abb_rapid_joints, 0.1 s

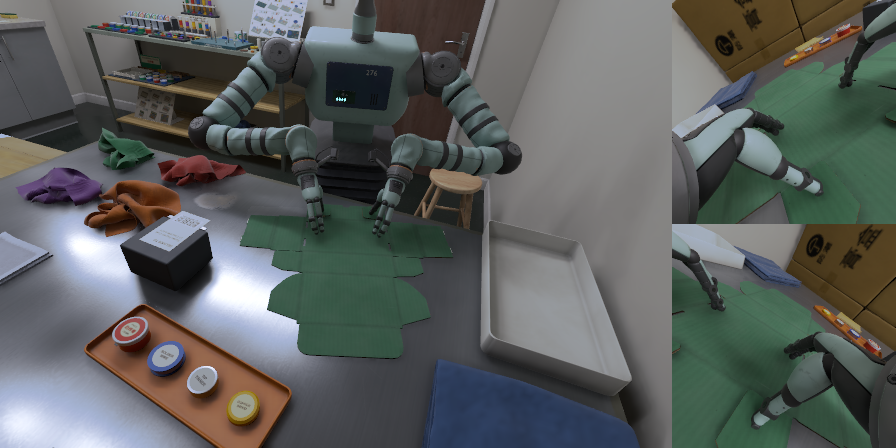R joints 48 47 -55 127 47 -90 111, 455 -69 20, 7 30 -95, 100 3 8, 81, tips 11 -10 103, 18 89 104, 3 90 105. L joints 48 48 -57 130 43 -92 116, 447 71 21, 11 -31 -94, -99 -1 -11, 81, tips 21 8 104, 18 -89 104, 3 -90 106. Torso joints 192. Base. Camera 1133 -25 509, -80 -1 -59, -6 100 7
T_ROB_R: MoveAbsJ [48.2,46.6,-54.7,127.2,46.6,-90.2,110.9], vmax, fine, tool0;
T_ROB_R: g_MoveTo 80.6;
T_ROB_R: Set_thumb [11.3,-10.5,103.1];
T_ROB_R: Set_index [17.8,89.1,104.3];
T_ROB_R: Set_middle [3.4,89.8,105.3];
T_ROB_L: MoveAbsJ [47.9,47.7,-56.8,129.7,43.1,-91.5,116.2], vmax, fine, tool0;
T_ROB_L: g_MoveTo 80.6;
T_ROB_L: Set_thumb [20.5,8.0,104.2];
T_ROB_L: Set_index [17.8,-89.0,104.3];
T_ROB_L: Set_middle [3.4,-89.8,105.7];
Set_torso [191.9];
Set_base [0.0,0.0,0.0];

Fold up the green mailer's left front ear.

T_ROB_R: MoveAbsJ [46.4,45.4,-55.8,126.2,40.2,-88.4,111.3], vmax, fine, tool0;
T_ROB_R: g_MoveTo 72.3;
T_ROB_R: Set_thumb [16.5,18.1,106.9];
T_ROB_R: Set_index [17.8,89.0,104.3];
T_ROB_R: Set_middle [3.6,89.6,105.5];
T_ROB_L: MoveAbsJ [47.2,47.7,-57.3,129.4,41.1,-90.7,115.9], vmax, fine, tool0;
T_ROB_L: Set_thumb [8.5,12.0,102.2];
T_ROB_L: Set_middle [4.1,-89.6,105.6];
Set_torso [190.2];
